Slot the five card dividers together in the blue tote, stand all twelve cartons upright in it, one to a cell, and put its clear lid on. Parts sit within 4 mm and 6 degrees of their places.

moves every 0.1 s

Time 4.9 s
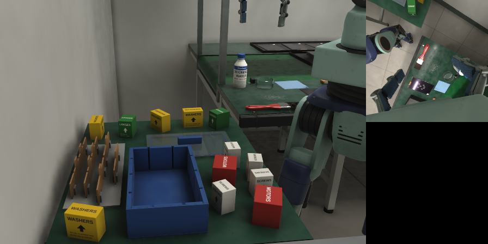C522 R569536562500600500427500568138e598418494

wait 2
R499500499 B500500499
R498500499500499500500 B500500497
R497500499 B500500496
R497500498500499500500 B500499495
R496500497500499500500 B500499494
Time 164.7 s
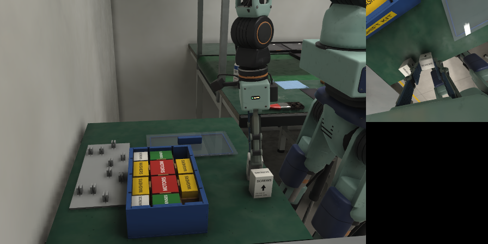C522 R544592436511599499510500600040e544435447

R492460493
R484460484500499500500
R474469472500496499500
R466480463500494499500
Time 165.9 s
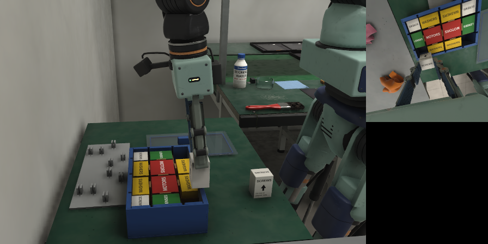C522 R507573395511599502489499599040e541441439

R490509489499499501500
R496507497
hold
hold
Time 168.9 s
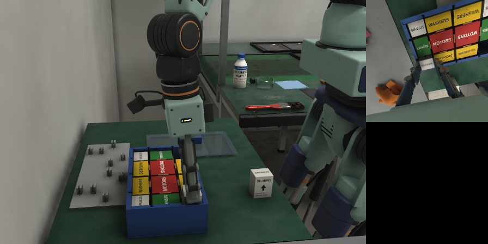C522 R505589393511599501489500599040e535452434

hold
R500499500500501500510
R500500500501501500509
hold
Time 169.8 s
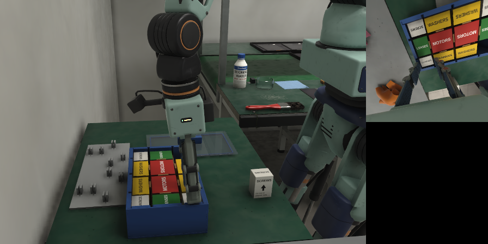C522 R505588393511599501489500599046e536451434

R513483508500499500500
R526485515500499502500
R536491522500499503500
R542497526500499503500
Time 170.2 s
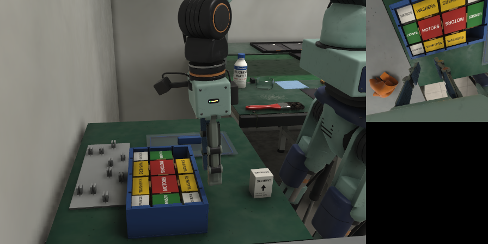C522 R515583399508600501488500599046e543441437

R543500526500499503500
R543502526500499503500
R542501525500499503500
R539502524500499503500
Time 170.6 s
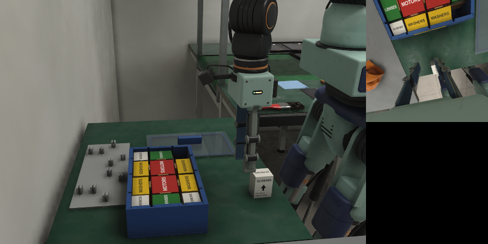C522 R535583413501600500487500599046e553432438

R535504522500499502500
R525509515
R515512509
R507511504
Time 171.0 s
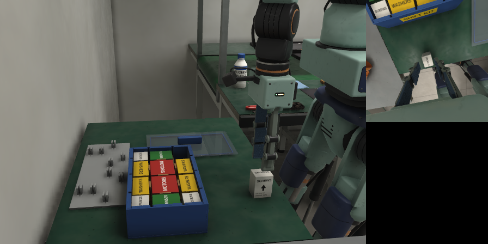C522 R544586418500600500486500599046e557431434

R502506501
R500503501
R500501500
hold
hold
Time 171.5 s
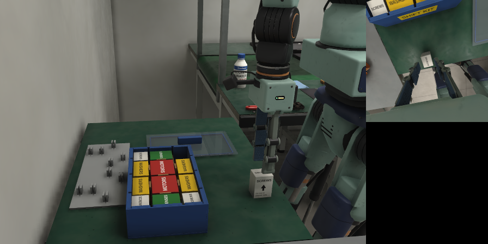C522 R545588419500600500486500599046e556432433

hold
R499509500
R500517501500499500500
R500516501
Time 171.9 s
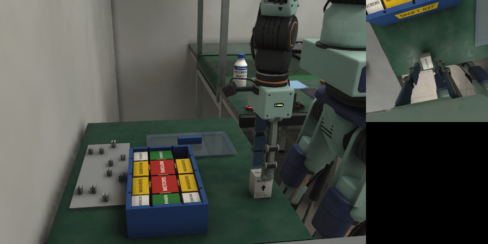C522 R545593419501600500485500599046e554435430

R500510500
R500505500
hold
hold
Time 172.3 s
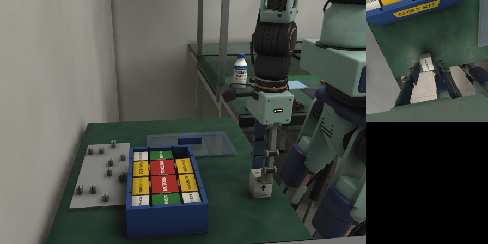C522 R545595419500600500485500599046e553437428

R500500500501500500479
hold
R500500500500500500500
hold
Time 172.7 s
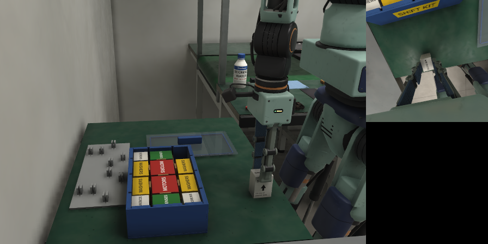C522 R545595419500600500485500599032e553437428

hold
hold
R500500500500500500490
hold
hold
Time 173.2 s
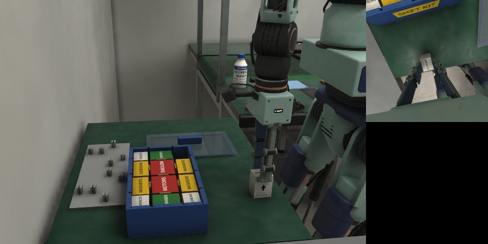C522 R545595419500600500485500599032e553437428

hold
hold
R498487501
R494475503500498500500
R486471507500488500500
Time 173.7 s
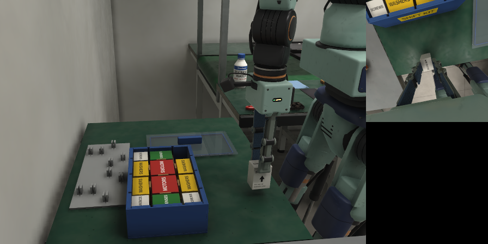C522 R543589419500600500484500599032e555433432

R478474510500478500500
R474479512500471500500
R475485513500469500500e490496539
R474488512500469500500
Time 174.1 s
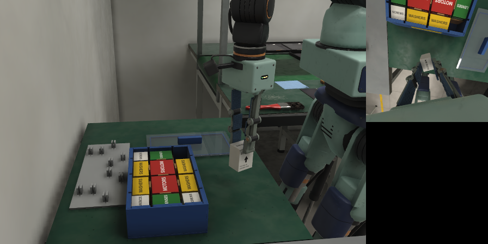C522 R533580424500600500447500585032e553428449

R473489512500469500500
R473491512500468500500
R474492512500468500500
R474492512500468500500
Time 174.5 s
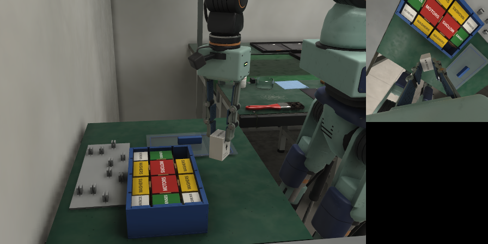C522 R522576429501600500414500551032e548429462

R473491512500468500500
R473492512500469500500
R473493513500470501500
R471495514500474501500
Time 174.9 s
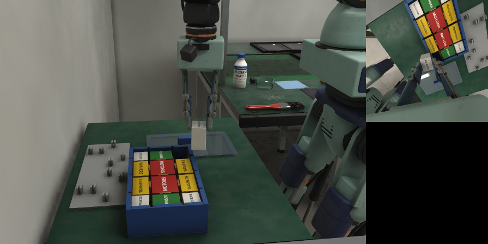C522 R510572434501600500400500507032e544432474

R470499514500481500500
R477506510500490500500
R486511506
R495510502
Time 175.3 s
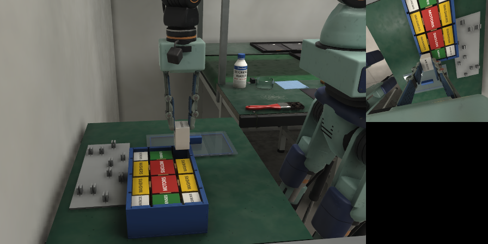C522 R500575438501600500401501489032e539437479

R499506500
R500502500
hold
hold
R500500500
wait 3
R500502499
